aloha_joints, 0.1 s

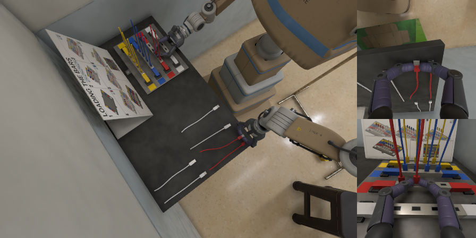R joints -7 4 -11 87 1 -4 93, 494 -212 36, 95 17 -25, 17 -98 1, 7, tips 0 -12 144, 0 11 145. L joints 79 49 -123 117 -49 -36 64, 312 317 1, 22 2 -97, -9 100 0, 8, tips 0 13 129, 0 -12 130. Torso joints 532. Base. Camera 629 321 860, -11 -22 -97, -91 42 0
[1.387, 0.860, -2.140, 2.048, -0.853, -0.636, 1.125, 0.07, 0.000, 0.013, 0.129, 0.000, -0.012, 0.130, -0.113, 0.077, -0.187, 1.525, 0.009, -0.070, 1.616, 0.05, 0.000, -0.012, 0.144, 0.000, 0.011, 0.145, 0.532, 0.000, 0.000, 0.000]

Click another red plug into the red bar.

[1.385, 0.859, -2.139, 2.044, -0.852, -0.633, 1.123, 0.00, 0.000, 0.011, 0.128, 0.000, -0.008, 0.128, -0.111, 0.076, -0.187, 1.504, 0.008, -0.070, 1.615, 0.00, 0.000, 0.011, 0.133, 0.000, -0.022, 0.125, 0.532, 0.000, 0.000, 0.000]
